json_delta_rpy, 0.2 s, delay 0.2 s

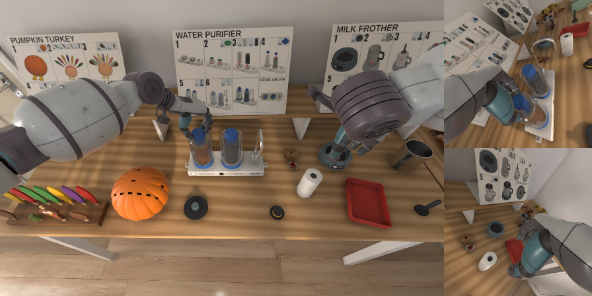R 477 -282 309, 0 0 -100, 18 -98 0, 72, tips 21 12 153, 30 104 155, 6 105 155. L 768 62 220, 0 0 -100, -30 95 0, 37, tips 21 -29 153, 30 -88 155, 5 -85 154. Camera 272 104 741, 60 -15 -79, -30 -95 -4

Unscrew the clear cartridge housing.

{"right": {"position": {"x": 0.0, "y": -0.1, "z": 0.0}, "grip": 0.61}, "left": {"position": {"x": -0.6, "y": -1.0, "z": 0.1}, "rotation": {"roll": 0.3, "pitch": 0.4, "yaw": 11.2}, "grip": 0.19}}
